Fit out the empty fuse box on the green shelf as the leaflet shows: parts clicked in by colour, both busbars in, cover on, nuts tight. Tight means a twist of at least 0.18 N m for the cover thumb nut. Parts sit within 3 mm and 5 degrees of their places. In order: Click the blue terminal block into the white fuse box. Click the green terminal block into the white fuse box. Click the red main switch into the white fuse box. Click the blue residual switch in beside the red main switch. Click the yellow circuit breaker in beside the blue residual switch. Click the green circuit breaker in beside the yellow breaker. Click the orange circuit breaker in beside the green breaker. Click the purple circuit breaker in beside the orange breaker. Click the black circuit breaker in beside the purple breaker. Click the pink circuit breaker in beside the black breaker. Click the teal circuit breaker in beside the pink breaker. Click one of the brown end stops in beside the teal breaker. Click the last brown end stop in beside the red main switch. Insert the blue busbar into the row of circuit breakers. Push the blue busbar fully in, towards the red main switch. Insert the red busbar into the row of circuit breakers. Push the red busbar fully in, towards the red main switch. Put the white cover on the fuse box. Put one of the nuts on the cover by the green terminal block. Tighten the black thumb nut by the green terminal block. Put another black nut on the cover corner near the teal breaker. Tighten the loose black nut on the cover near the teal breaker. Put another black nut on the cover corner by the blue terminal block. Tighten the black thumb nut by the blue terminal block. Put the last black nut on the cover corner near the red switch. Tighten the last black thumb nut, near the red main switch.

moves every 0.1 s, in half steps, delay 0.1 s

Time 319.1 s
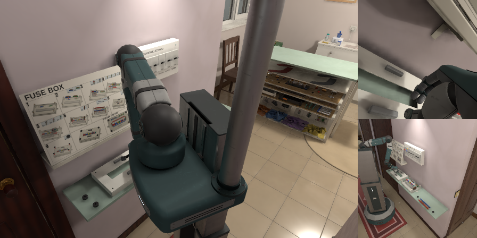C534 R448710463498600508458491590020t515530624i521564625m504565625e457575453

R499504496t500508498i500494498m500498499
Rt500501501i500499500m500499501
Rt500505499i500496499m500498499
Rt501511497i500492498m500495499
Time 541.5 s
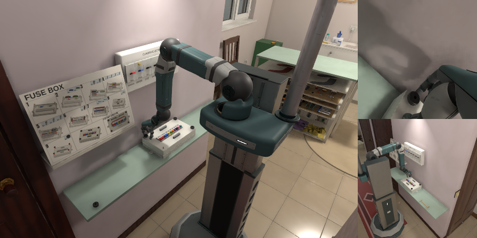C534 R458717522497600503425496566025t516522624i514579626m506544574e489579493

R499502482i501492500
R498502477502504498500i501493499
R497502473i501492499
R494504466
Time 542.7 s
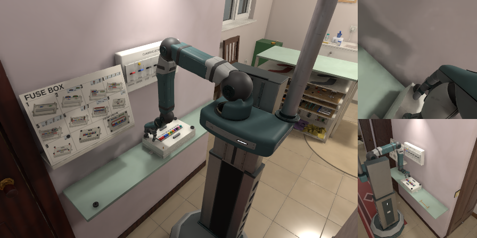C534 R462717516497600503424496565018t516522624i516566624m506544574e489578492

R462502474502498498500i499507501
R461502480i499507501
R462502485i499508501
R465502489i498510501
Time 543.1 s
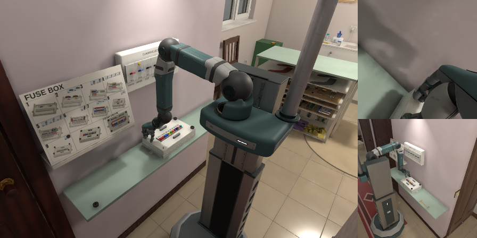C534 R459717515497600503423496564019t516522624i516567625m506544574e488579491

R469502494i498511501
R474502499i498511501
R479502502502506498500i498510501
R487502504i497508501
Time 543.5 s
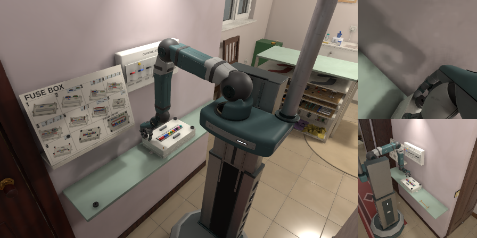C534 R456717518497600503423496563023t516522624i516575626m506544574e487579491

R492502500500506498500i498502500
R495502495500506498500i499499500
R496502491502506498500i501494500
R496502487502506498500i501493499
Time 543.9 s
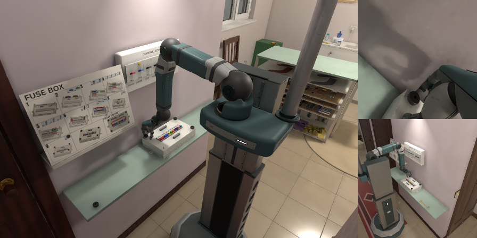C534 R458717522497600503425496566025t516522624i514580626m506544574e489579493

R499502484i502492499
R498502477502504498500i501493499
R497502471i501494499
R494502466i501493499
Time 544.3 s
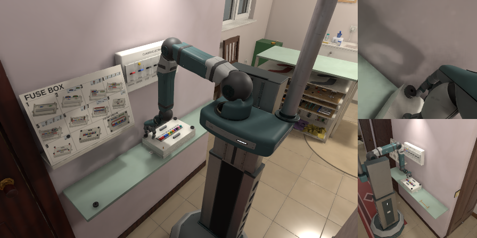C534 R461717522497600503427496568023t516521624i515575626m506544574e491579494

R493502464i501493499
R487502461
R481504460502500498500i501495500
R478504465
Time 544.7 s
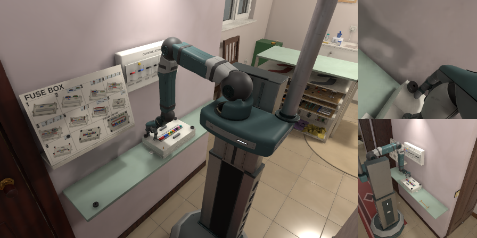C534 R464717519497600503426496568020t516521624i515569625m506544574e491579494

R479502473502500498500i500500501
Ri500502500
Ri500503500
R478502477
R475502471500500498500i500504501
